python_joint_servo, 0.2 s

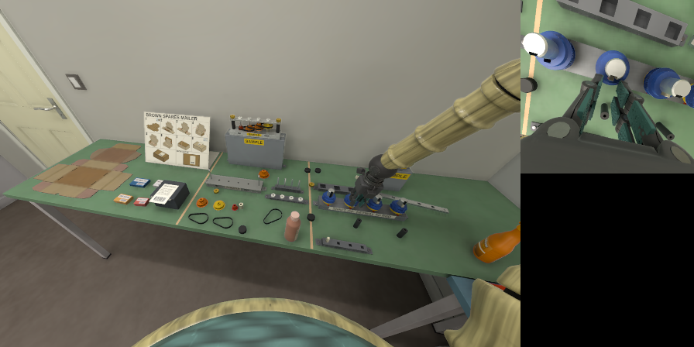R joints 146 29 -11 118 -55 -17 -142, 633 -468 973, 18 -4 -98, -24 -97 0, 26. Torso joints 718. Base. Camera 136 -5 1575, 76 -4 -65, -5 -100 0
arm.servo_j([2.546, 0.506, -0.192, 2.067, -0.959, -0.303, -2.475])
arm.gripper.move(0.026)
torso.move(0.718)
base.move(0.000, 0.000, 0.000)

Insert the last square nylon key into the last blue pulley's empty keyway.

arm.servo_j([2.585, 0.501, -0.184, 2.092, -0.946, -0.341, -2.475])
